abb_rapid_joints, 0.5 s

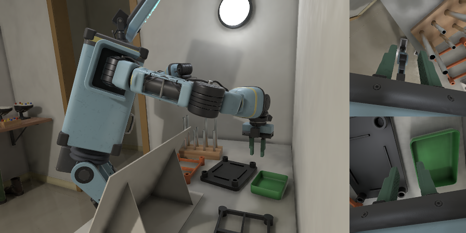R joints 88 44 -77 75 -104 83 -8, 563 -336 839, -1 0 -100, 61 -79 -1, 30. L joints 100 38 -75 115 -95 101 -105, 430 151 992, 0 0 -100, 0 -100 0, 36. Torso joints 453. Base. Camera 28 -1061 1176, 25 95 -19, 96 -27 -6
T_ROB_R: MoveAbsJ [87.8,44.4,-77.3,75.4,-104.3,82.7,-7.7], vmax, fine, tool0;
T_ROB_R: g_MoveTo 30.2;
T_ROB_L: MoveAbsJ [99.9,38.3,-75.3,114.9,-94.6,100.6,-104.8], vmax, fine, tool0;
T_ROB_L: g_MoveTo 36.1;
Set_torso [453.5];
Set_base [0.0,0.0,0.0];

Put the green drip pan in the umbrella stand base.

T_ROB_R: MoveAbsJ [86.5,44.8,-77.6,74.9,-104.8,81.0,-8.5], vmax, fine, tool0;
T_ROB_L: MoveAbsJ [99.9,38.2,-75.3,114.9,-94.6,100.7,-104.8], vmax, fine, tool0;
Set_base [-0.1,0.0,0.0];
